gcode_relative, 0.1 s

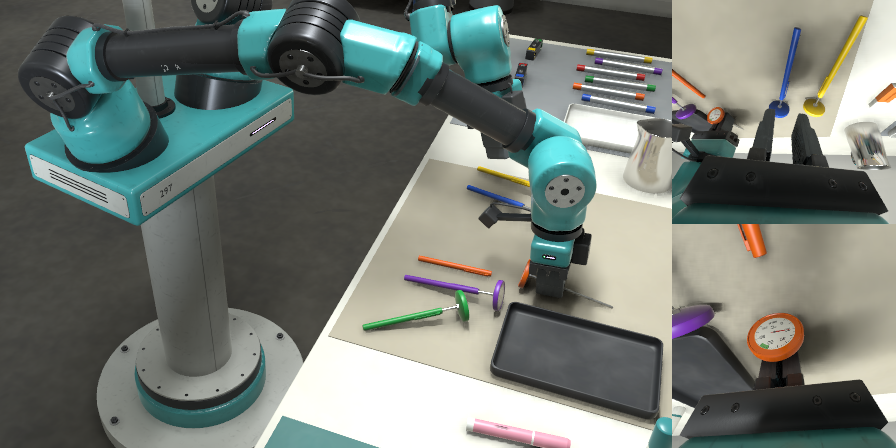R 836 -60 13, 9 2 -100, -18 98 0, 3. L 672 114 109, 36 -7 -93, 19 98 0, 24. Camera 1032 -944 750, -44 67 -59, 84 55 1

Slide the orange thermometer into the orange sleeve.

T1 G91 G1 X-0.1 Y-0.2 Z5.0 A0.0 B0.0 C0.0 S0.0
